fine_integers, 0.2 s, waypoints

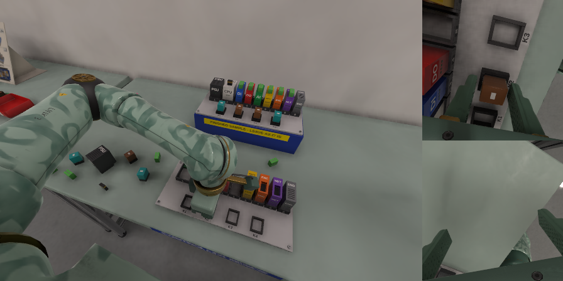R 452 -469 251, 0 0 -100, -70 -71 0, 110. L 328 101 38, 1 1 -100, -100 -6 -1, 40. Base. Head 22 47. Camera 158 30 480, 64 26 -73, 37 -93 0
45207,-46909,25102,-29010,11965,33,11000,32811,10068,3779,-22774,21478,33,3984,0,0,0,3813,8126

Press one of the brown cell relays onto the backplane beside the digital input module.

45202,-46893,25080,-29014,11964,35,11000,32837,10058,3878,-22750,21447,9,3984,-2,-33,1,3717,8156
